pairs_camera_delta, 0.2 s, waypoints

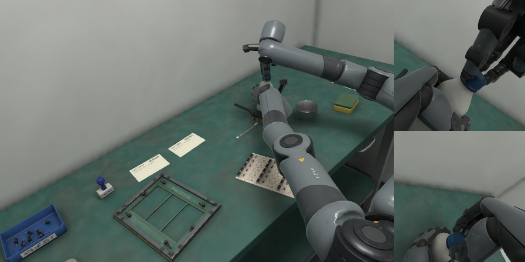R 269 -222 1161, 15 80 59, 11 -60 79, 22, tips 16 27 123, 25 64 125, 6 66 125, -14 43 56. L 293 -177 1229, 51 -34 79, 86 19 -47, 19, tips 16 -25 122, 25 -61 123, 6 -58 123, -15 -70 119. Camera 1607, -14 -80 -59

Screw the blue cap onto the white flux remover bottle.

R: position x=+0 y=+0 z=+0 rotation rx=+0.3 ry=+1.4 rz=+1.0 grip=-15 thumb thumb_x=+11 thumb_y=+37 thumb_z=-16 index index_x=-2 index_y=-18 index_z=-7 middle middle_x=+0 middle_y=-20 middle_z=-9 ring ring_x=+0 ring_y=+0 ring_z=+0 | L: position x=-1 y=+0 z=+0 rotation rx=-0.4 ry=-0.2 rz=-0.7 grip=-15 thumb thumb_x=+6 thumb_y=-30 thumb_z=-9 index index_x=-1 index_y=+14 index_z=-4 middle middle_x=+0 middle_y=+6 middle_z=-2 ring ring_x=-1 ring_y=+5 ring_z=-1
